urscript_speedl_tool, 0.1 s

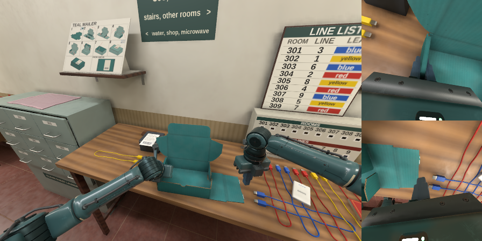R 264 456 357, 2 100 -2, 99 -2 12, 0. L -80 491 441, 10 76 64, 99 1 -17, 9. Base. Head 0 27. Camera 1336, 0 45 89, 100 0 0

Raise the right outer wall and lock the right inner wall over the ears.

speedl(in_tool([0.017, 0.026, 0.091, 0.03, -0.01, 0.64]), a=5) # right
rq_move(254) # right
speedl(in_tool([0.000, 0.000, 0.000, 0.00, 0.00, 0.00]), a=5) # left
rq_move(255) # left
set_base([0.000, 0.000, 0.00])
set_head([0.00, 0.00])
